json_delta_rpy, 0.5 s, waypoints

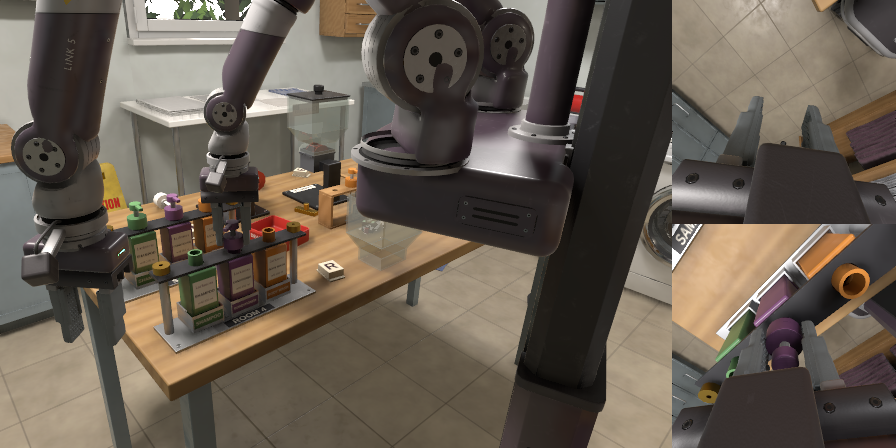R 409 83 151, 0 0 -100, -80 -60 0, 35. L 364 398 164, 1 0 -100, -91 -41 -1, 41. Base. Camera -103 690 521, 41 -82 -40, -88 -46 3

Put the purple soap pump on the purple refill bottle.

{"right": {"position": {"x": 0.6, "y": -0.5, "z": -1.0}, "rotation": {"roll": -0.1, "pitch": 0.0, "yaw": -66.3}, "grip": 0.32}, "left": {"position": {"x": 0.2, "y": 0.4, "z": -0.2}}, "base": {"forward": 0.0, "left": 0.2, "turn_left": 0.0}}
